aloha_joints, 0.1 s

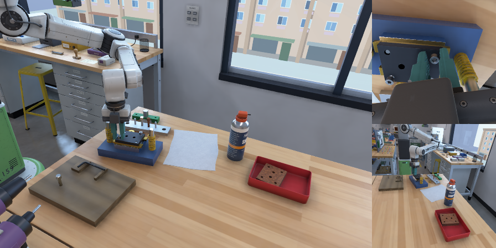R joints -59 73 102 105 -70 -84 16, 735 15 91, 0 -1 -100, -91 -42 0, 19. Torso joints 593. Base. Camera 1281 -687 667, -31 80 -51, 92 38 4
[-1.026, 1.271, 1.773, 1.836, -1.230, -1.459, 0.281, 0.20, 0.593, 0.000, 0.000, 0.000]

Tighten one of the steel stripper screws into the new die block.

[-1.045, 1.203, 1.717, 1.842, -1.178, -1.531, -0.232, 0.20, 0.593, 0.000, 0.000, 0.000]
